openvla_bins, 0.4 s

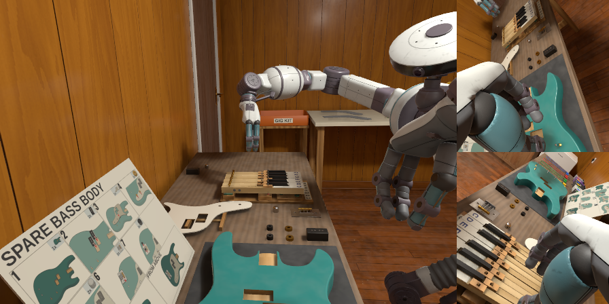R 92 -28 1248, -1 97 25, -8 25 -96, 43, tips 22 27 153, 34 90 155, 9 90 155. L 264 88 476, -25 97 8, 21 13 -97, 20, tips 21 -38 153, 34 -78 154, 9 -78 155. Base. Camera 490, -4 -96 -28

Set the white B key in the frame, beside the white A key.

180 89 105 141 117 167 109 128 127 128 128 128 128 128 128 128 128 128 128 128 128 128 43 128 128 128 128 128 128 128 128 128 128 128 128
